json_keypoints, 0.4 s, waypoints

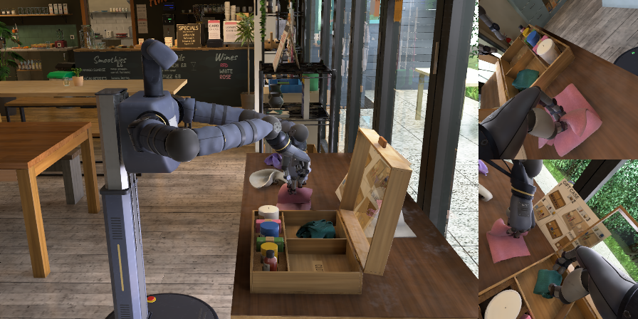R 562 -238 204, 1 0 -100, 87 50 1, 27, tips 15 26 124, 23 68 125, 6 67 125, -10 40 66, -22 40 59. L 569 -23 82, 4 22 -98, 15 96 22, 5, tips 15 -31 126, 23 -52 126, 7 -51 125, -10 -43 56, -22 -42 51. Base. Camera 470 -1740 743, -6 95 -30, 100 6 -2
{"right": {"points": [561.4, -237.8, 324.5, 542.2, -249.6, 204.3, 582.6, -226.3, 204.7], "thumb": [14.9, 25.9, 124.1], "index": [23.5, 67.8, 125.1], "middle": [6.2, 67.2, 125.3], "ring": [-10.0, 39.9, 66.3], "little": [-21.7, 39.5, 59.3]}, "left": {"points": [564.5, -49.1, 199.5, 570.8, -10.9, 85.2, 567.0, -35.5, 79.6], "thumb": [15.2, -30.7, 125.7], "index": [23.3, -51.6, 125.9], "middle": [6.7, -50.8, 125.2], "ring": [-10.2, -43.2, 56.0], "little": [-22.0, -41.6, 50.7]}, "base": [0.0, 0.0, 0.000]}

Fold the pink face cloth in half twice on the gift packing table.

{"right": {"points": [561.2, -237.8, 324.6, 542.1, -249.5, 204.5, 582.4, -226.3, 204.8], "thumb": [14.9, 26.0, 124.1], "index": [23.8, 67.7, 125.2], "middle": [6.1, 67.2, 125.3], "ring": [-10.0, 39.8, 66.3], "little": [-21.5, 39.5, 59.4]}, "left": {"points": [565.8, -45.9, 201.6, 570.9, -11.6, 86.3, 568.0, -31.0, 82.1], "thumb": [17.3, -56.9, 116.6], "index": [20.5, -40.0, 121.1], "middle": [5.4, -40.8, 119.9], "ring": [-10.8, -42.8, 55.6], "little": [-21.3, -40.8, 51.4]}}
